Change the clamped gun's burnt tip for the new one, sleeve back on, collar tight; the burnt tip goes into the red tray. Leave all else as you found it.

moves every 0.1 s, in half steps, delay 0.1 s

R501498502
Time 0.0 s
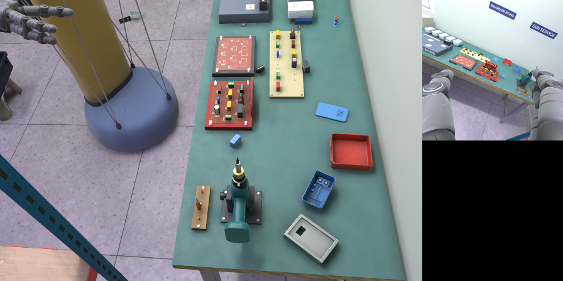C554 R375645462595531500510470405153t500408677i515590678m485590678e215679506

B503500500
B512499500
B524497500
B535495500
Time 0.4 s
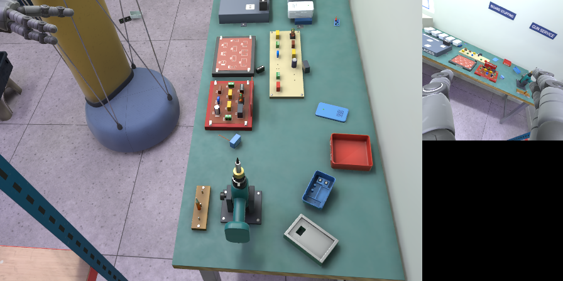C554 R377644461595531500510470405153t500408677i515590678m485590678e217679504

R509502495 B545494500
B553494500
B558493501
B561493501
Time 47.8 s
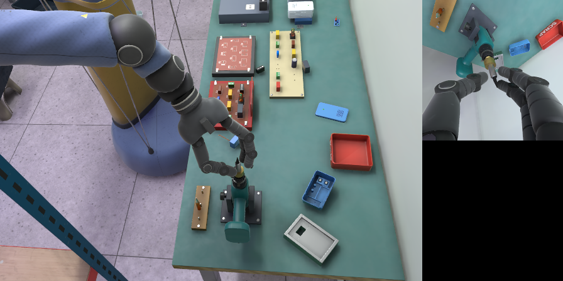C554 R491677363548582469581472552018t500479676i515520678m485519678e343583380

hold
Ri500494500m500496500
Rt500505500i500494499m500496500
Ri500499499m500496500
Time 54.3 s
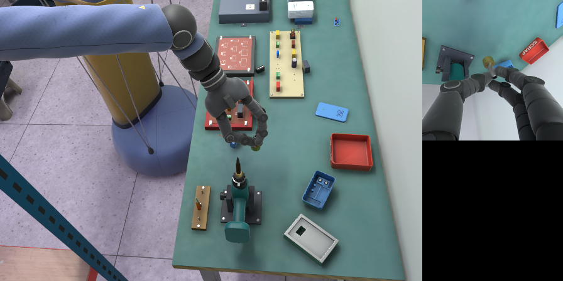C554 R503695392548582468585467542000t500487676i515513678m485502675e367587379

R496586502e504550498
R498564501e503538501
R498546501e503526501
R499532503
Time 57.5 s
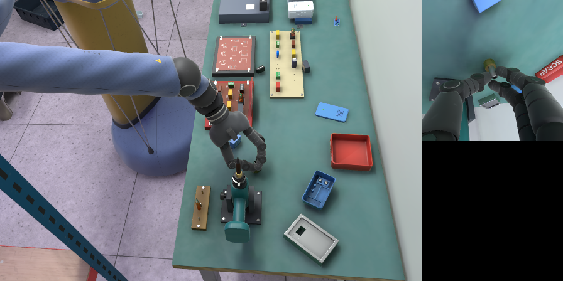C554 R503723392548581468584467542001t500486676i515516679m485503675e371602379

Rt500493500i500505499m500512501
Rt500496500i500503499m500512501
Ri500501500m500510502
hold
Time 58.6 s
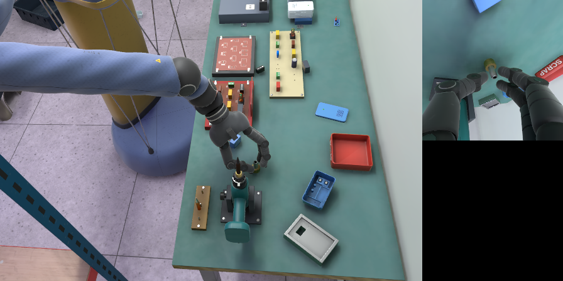C554 R503723392548581468584467542017t500480676i515519678m485519678e371602379

R499460503
R501452502
R500436500e489470497
R501416502e488458499
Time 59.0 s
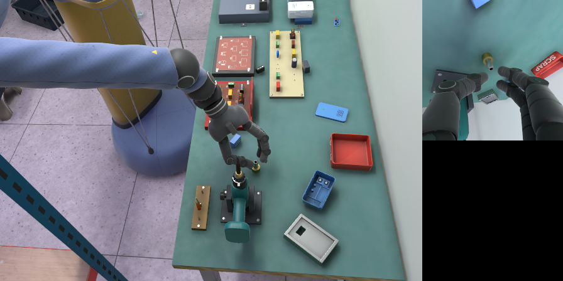C554 R503716392548581468584467543017t500480676i515519678m485519678e369599379

R501402502e487456498
R502394504e485454501
R502392504e489454501
R501392502501502502500e486452503
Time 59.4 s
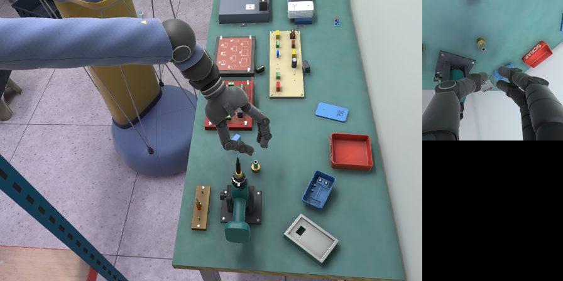C554 R503696392549581468584466543017t500480676i515519678m485519678e366589379

R501392497e486456503
R498392492e484456504
R489406472498498501500e463464504
R477428444497494504500
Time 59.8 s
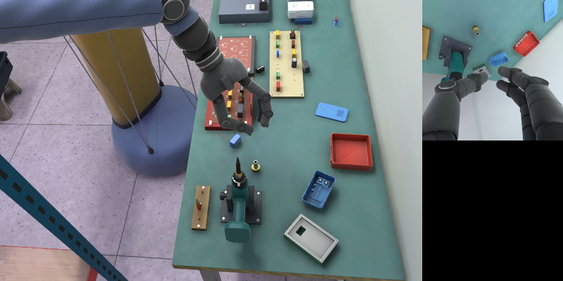C554 R502673391549581468584466542017t500480676i515519678m485519678e363578379

R468456422497490504500
R461482410495490503500
R462502412495492503500e436516503
R468510422495492503500
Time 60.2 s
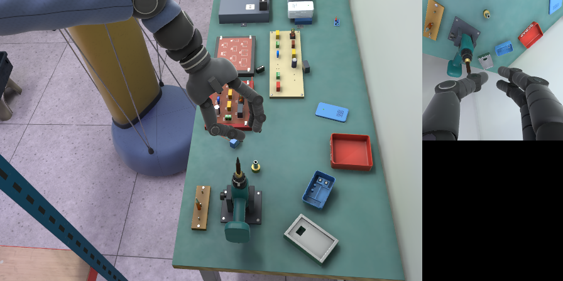C554 R496663375549582469582469548017t500480676i515519678m485519678e349577380

R479526448496494502500
R489546479
R497548499
R499538503
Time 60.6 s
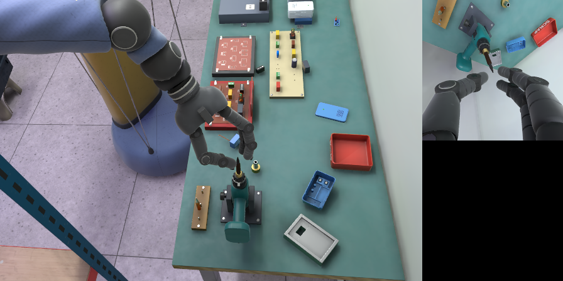C554 R491670363548582470581471552017t500480676i515519678m485519678e343581380

R497530504
R497524504e502508499
R497514504
R502502504
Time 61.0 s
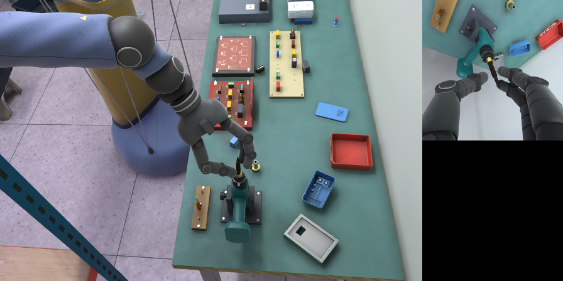C554 R490678363548582470581472552017t500480676i515519678m485519678e343584380

hold
hold
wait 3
R500498504t500503500i500495500m500496500
Rt500504500m500495500
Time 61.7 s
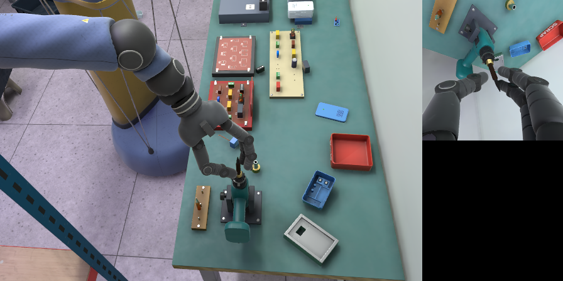C554 R491679363549582470581471552017t500480676i515519678m485519678e343584380

Rt500504500i500494500
Rt500504500i500494500m500495500
Rt500504500i500494500m500495500
Rt500504500i500499499m500495500
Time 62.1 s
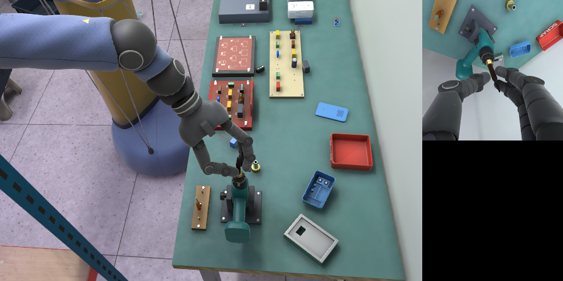C554 R491679363549582470581471552006t500485676i515513679m485513678e343584380

Rt500504500i500500499m500495500
Rt500503499i500494498m500498499
R499496503t500510495i500487496m500493496
Rt500511494i500486495m500493496
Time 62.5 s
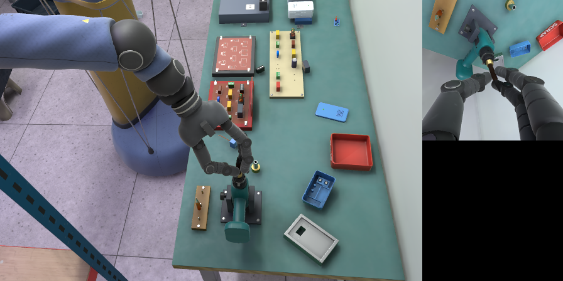C554 R491679363549582470581471552000t500488676i515513679m485508677e343584380

Rt500508496i500489496m500496498
Rt500508497i500489496
Rm500499500
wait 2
Rt500506497i500491497
Rt500502499i500497499m500499500
Rt500499500i500501500m500501500
Rt500498500i500502500m500503500
Rt500497500i500503500m500504500
Rt500496500i500504500m500505501
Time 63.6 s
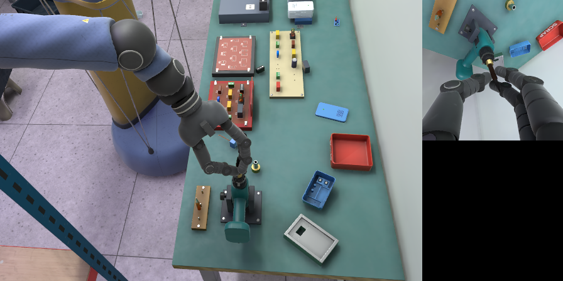C554 R491679363549582470581471552000t500487676i515513679m485504675e343584380

Rt500495500i500505499m500508502
Rt500497500i500503499m500509502
Rt500498500i500501499
Rm500505501
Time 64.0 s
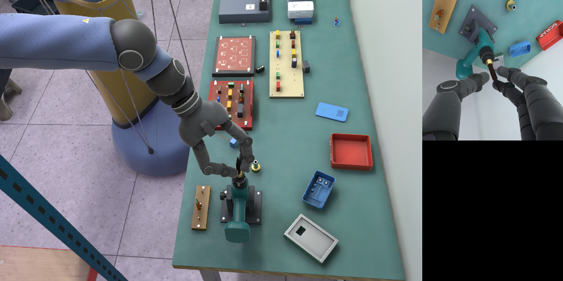C554 R491679363549582470581471552011t500482676i515518678m485512677e343584380

hold
hold
Rt500503500i500496500m500497500
Rt500504500i500495500
Rt500504500m500496500
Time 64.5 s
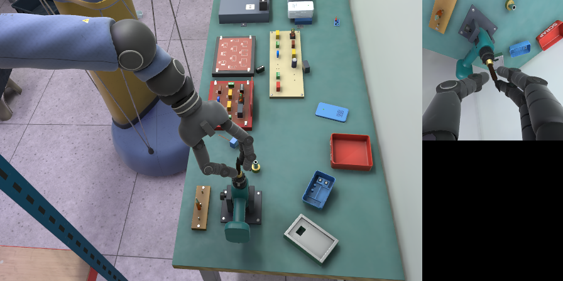C554 R491679363549582470581471552011t500483676i515516678m485515678e343584380

Rt500504500i500495500m500496500
Rt500504500i500498500m500496500
Rt500504501i500500499m500496501
Rt500499500i500501499m500496500
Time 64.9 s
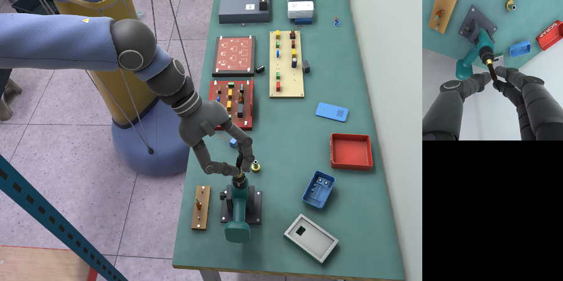C554 R491679363549582470581471552003t500487677i515513679m485511678e343584380

Rt500501499i500498499m500501500
Rt500509495i500491497m500495497
Rt500517492i500485495m500490495
Rt500513494i500488496m500492496
Rt500508497i500491497m500498499
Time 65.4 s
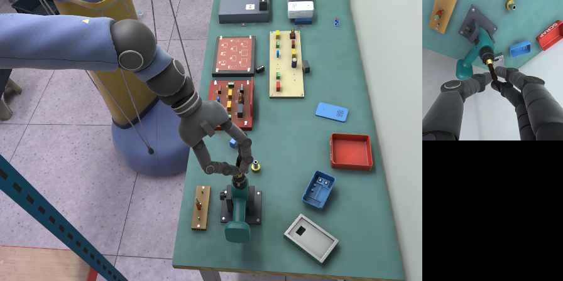C554 R491679363548582470581471552000t500489675i515512678m485505676e343584380

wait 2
Rt500504498i500495498
Rt500501500i500501500
Rt500499500i500502500m500501500
Rt500498500i500503500m500503500
Rt500497499i500504500m500505500
Rt500496499i500504500
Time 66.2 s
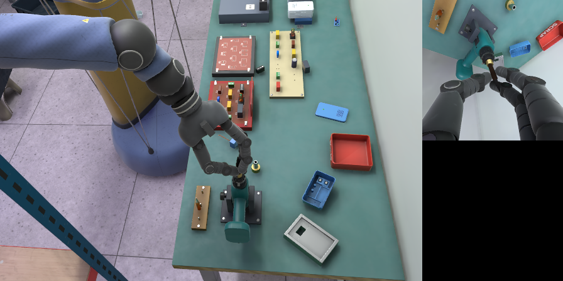C554 R491679363549582470581471552001t500487676i515515678m485505675e343584380

Ri500502500m500503500
Rt500498500m500505501
Rt500498501m500506502
R503496501m500507502
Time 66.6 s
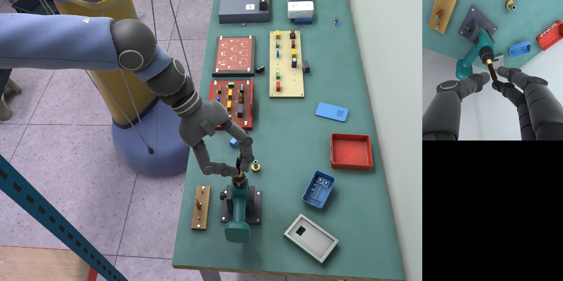C554 R491679363549582470581471552008t500483675i515518678m485510675e343584380

Rt500503501i500495500m500500502
Rm500499502
Rt500504500i500495500m500497501
Rt500505500i500495500m500496500
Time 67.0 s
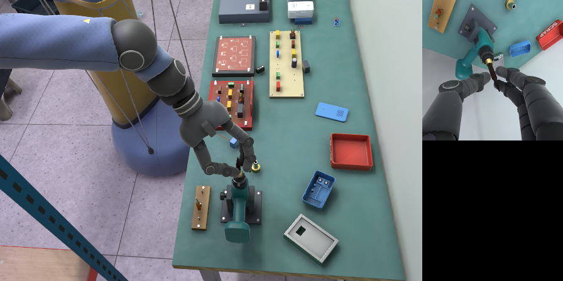C554 R491679363548582470581471552006t500485677i515514678m485513678e344584380

Rt500505500i500494500m500495500
Rt500499500i500500499m500495500
Rt500507497i500493497m500495498
Rt500516492i500486494m500490495
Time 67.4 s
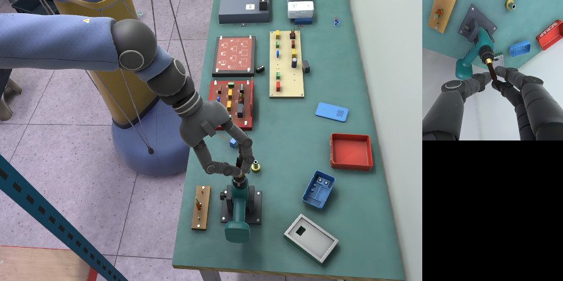C554 R491679363549582470581471552001t500487677i515513679m485508678e344584380

Rt500522488i500481491m500486492
Rt500520489m500489494
Rt500520490i500480491m500491495
hold
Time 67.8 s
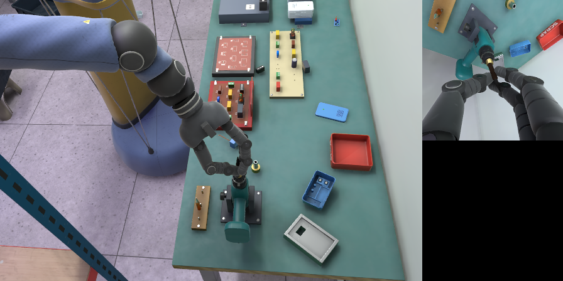C554 R491679362549582470581471552000t500491675i515512678m485502674e344584380

hold
R500492504t500519490
R500488504
R500484504
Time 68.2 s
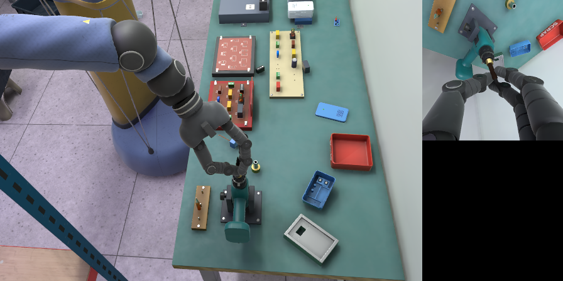C554 R491679362548582470581471552000t500491675i515512678m485502674e344584380

R500482504
R498478505
R498474505
R498470505
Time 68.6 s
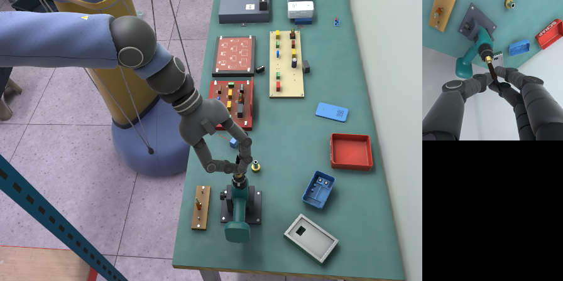C554 R491676363549582470581471552000t500491675i515512678m485502674e343583380

R498468505
R500468504
R499472503
R499474503
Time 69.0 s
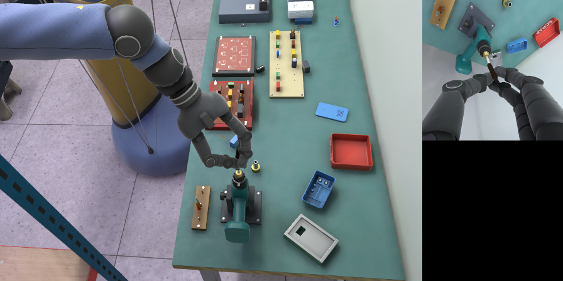C554 R491671363549582470581471552000t500491675i515512678m485502674e343582380

R499476503
R499480503t500517491i500479491
R499482503
hold
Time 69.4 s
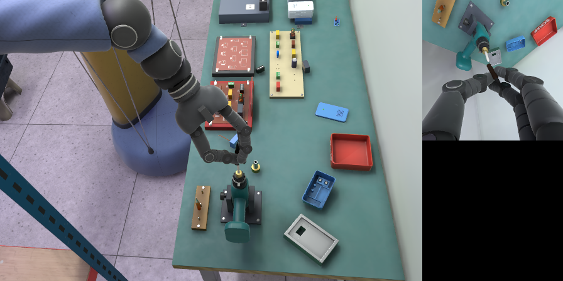C554 R491667363549582470581471552000t500492675i515512678m485502674e343580380

R501494502t500513494i500483492m500495498
Rt500507497i500487495m500499500e500498500
Rt500506498i500489495m500500501
hold
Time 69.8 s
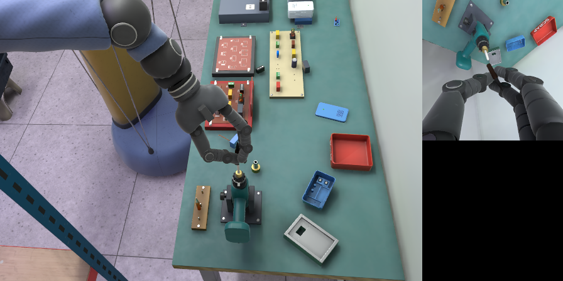C554 R491666363549582470581471552000t500491675i515512678m485502675e343580380

hold
hold
R512496510t500506497i500490496m500500499
R530494518500498504500t500505498i500491497m500501500
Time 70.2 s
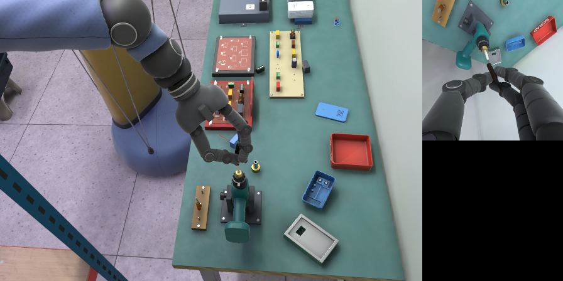C554 R492666363549582470581471552000t500490676i515512678m485503676e343579380

R555492527502498508500
R575492535505498509500t500504499m500501501e597476498
R591502542506496511500t500504498m500501500e617474503
R594512545506494515500i500492496m500501500
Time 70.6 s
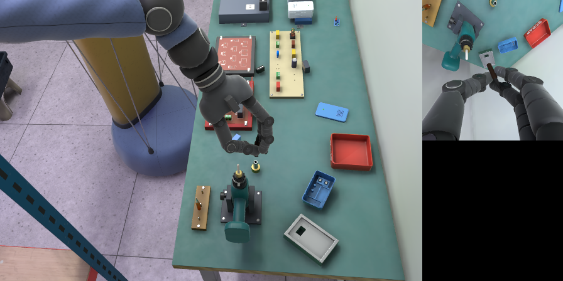C554 R505666368545585473581474552000t500489676i515512679m485504676e357576380

R592532544507494517500t500504498i500492497m500501500
R587546540508494519500
R583554537508494519500i500493497
R582556538508494519500t500505498i500492496e633512533
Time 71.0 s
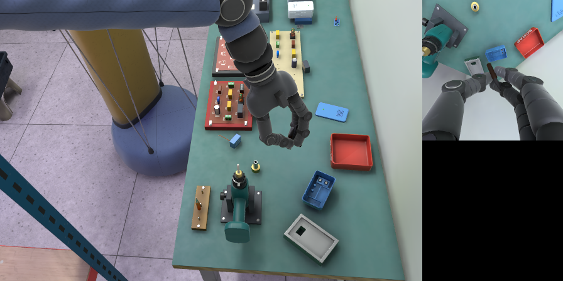C554 R525675377534592480582482555000t500489676i515512678m485505676e386574382

R582556538509492518500t500506498i500491496m500499500
R582554538508492519500t500505498i500492497m500500501
R582558538508494519500t500503499i500493498m500501501
R582558538507494517500t500504498i500492497m500501500
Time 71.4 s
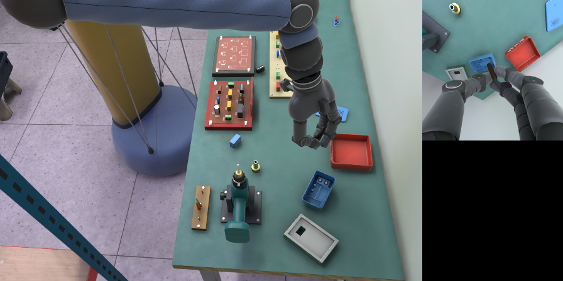C554 R543688385521597489580489559000t500490676i515512678m485505676e416577391

R578554536507494517500
R574550533507494517500t500506498i500491496m500499499
R567546532506494515500t500504499i500492497
R559542530504496512500t500506498i500491497
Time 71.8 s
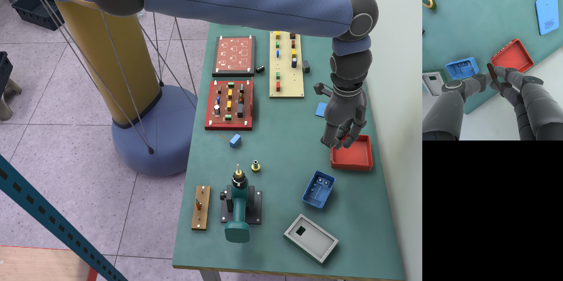C554 R560701392508600496579496562000t500490676i515512678m485505676e444586406

R552534525503496510500t500507497i500490496m500498499
R539526518502496508500t500506497i500491496m500499500
R525514514501498506500t500504498m500500501
R509504509t500503499i500492497m500501501
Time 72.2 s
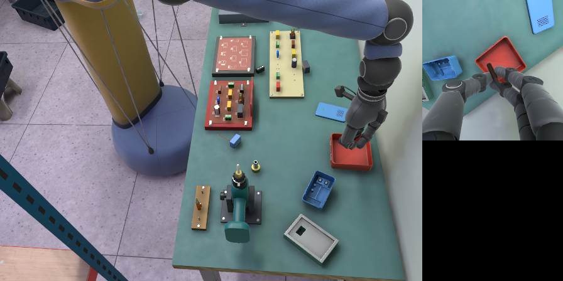C554 R570709396501600500577499564000t500490676i515512678m485505676e465595424

Ri500493497
hold
hold
R498510510
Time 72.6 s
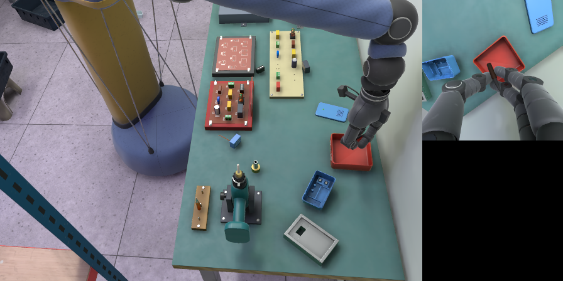C554 R570709397500600500577500564000t500489677i515511678m485505677e468596428

R500522518
R498534522
R497540520
R495542512
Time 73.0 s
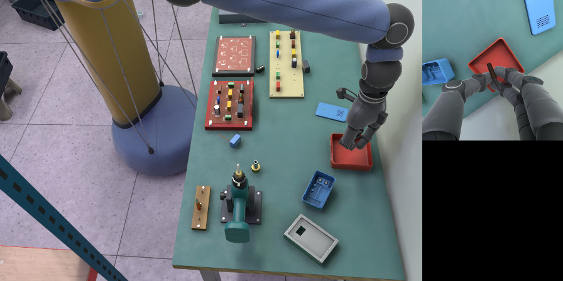C554 R571715400500600500577500564000t500489677i515511678m485505677e469599429

R498536505
R497528504
R497520504
R497512504499500498500
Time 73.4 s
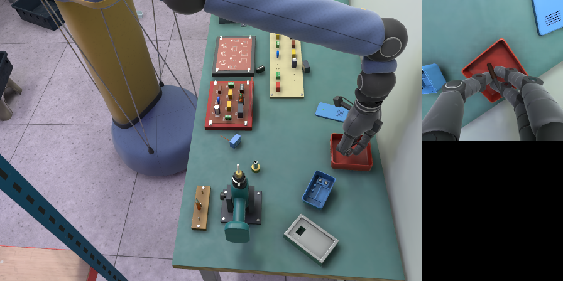C554 R571723400500600500577500564000t500489677i515511678m485505677e470605430

R497508504
R497504504
hold
hold
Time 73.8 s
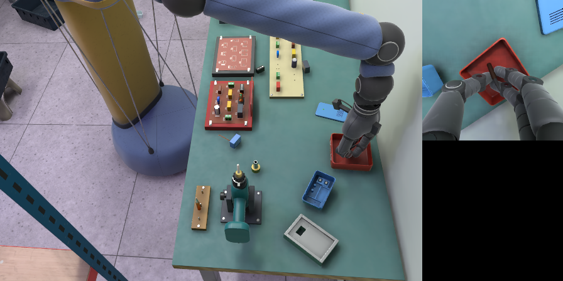C554 R571725400500600500577500564000t500489677i515511678m485505677e469606430

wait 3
R496498505
hold
hold
R496496502
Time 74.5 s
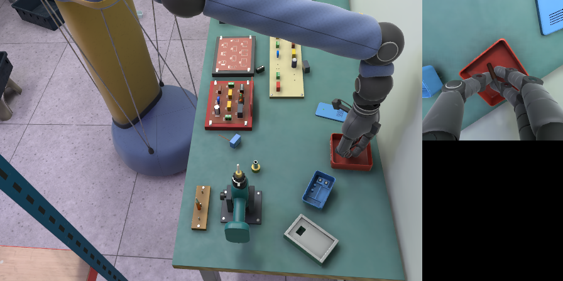C554 R571726401500600500577500564000t500489677i515511678m485505677e469606430

hold
Rt500503499i500495498
R497496504t500501500i500498500
Rt500499500i500501500m500501500
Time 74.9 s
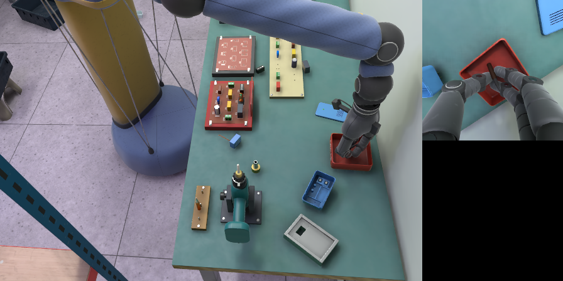C554 R571726400500600500577500564000t500489677i515511678m485505677e469606430

Rt500498500i500502500m500503500
Rt500497499i500503499m500504500
Rt500496499i500504499m500505500
Rt500490500i500509500m500512501
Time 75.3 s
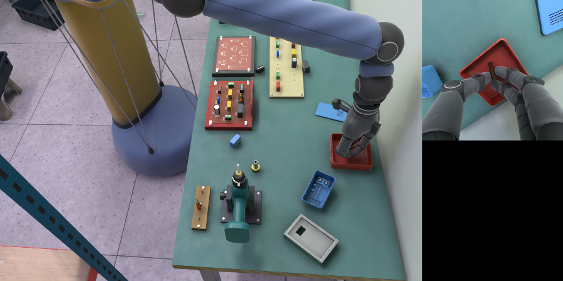C554 R571725400500600500577500564002t500486677i515514679m485507677e469606430

Ri500507500m500512501
hold
Rt500498500i500501500
hold
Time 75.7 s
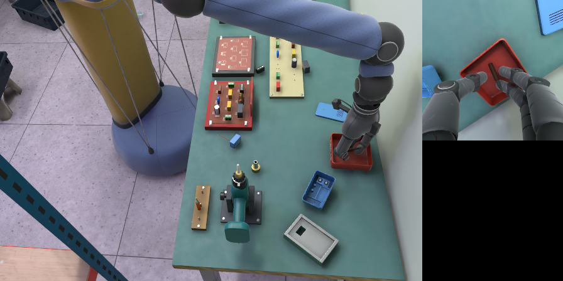C554 R571725400500600500577500564021t500477677i515521678m485519678e469606430

Rm500501500
hold
hold
hold
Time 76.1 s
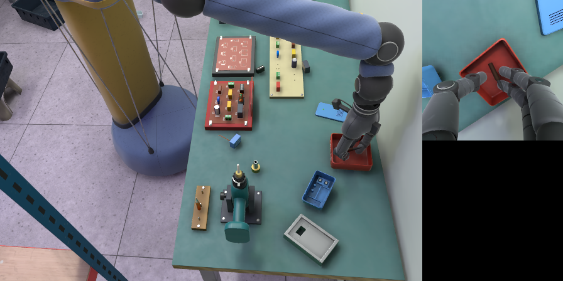C554 R571725400500600500577500564022t500477677i515522678m485521678e469606430

R497496504
R497494504
R497482504
R496470502
R496456502
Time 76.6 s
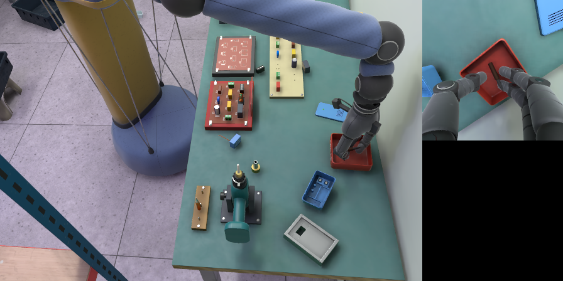C554 R571725401500600500577500564022t500477677i515522678m485521678e469605429

R495448503t500504500i500496500m500497500
R485434501499502498500t500503499i500497499m500499500
R472430499498504496500t500503500i500497500m500498500
R451446490496506493500t500503499i500497499m500498500
